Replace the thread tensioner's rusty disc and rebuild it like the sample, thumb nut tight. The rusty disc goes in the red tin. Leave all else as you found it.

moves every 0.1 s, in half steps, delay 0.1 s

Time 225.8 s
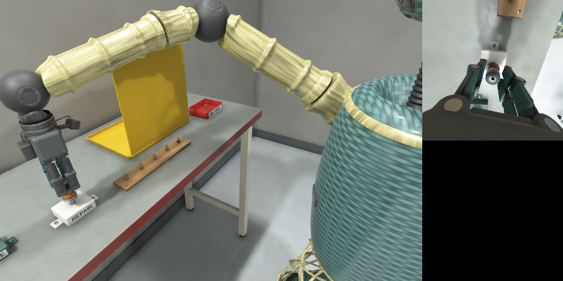C532 R405598372500600500577500436035e497521448

R501500498500394500500
R500500500500392500500
R500500500500392500500
R500500500502394499500
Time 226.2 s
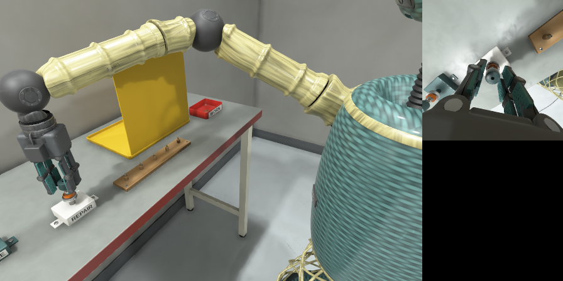C532 R405598372499600500599501512035e494529453

R502500499501394498500e488528510
R499500498499394498500
R499500498500394500500
R500500500500392500500
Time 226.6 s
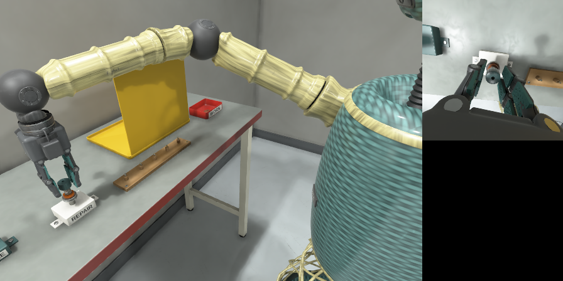C532 R405598372500600500560500580035e491535456

R500500500500394500500
R500500500500396500500
R502500499500402500500
R501500498500436500500
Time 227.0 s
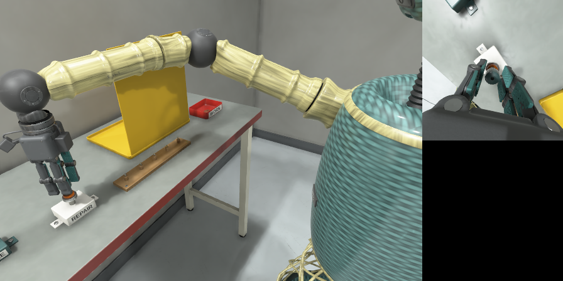C532 R405598372500600500485500599035e489542459

R499500498500482500477
R500498500500536500500
R502500499500582500500e508474492
R502500499500602500500
